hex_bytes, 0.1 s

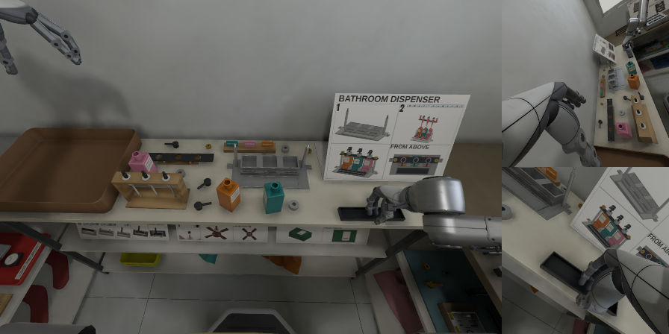R 387 626 312, 0 98 -21, 0 21 98, 17, tips 16 34 134, 25 67 135, 6 67 135, -11 43 72. L -454 230 480, 0 100 0, -88 0 -48, 104, tips 9 10 133, 25 -112 135, 6 -113 135, -11 -113 131. Base. Head 1 51. Camera 651, 0 78 63, 100 0 0

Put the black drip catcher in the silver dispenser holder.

80080781D800800800D61800800800800800800800800800800800800800800800800800800000800800800800800800800800800800800800800800800800800
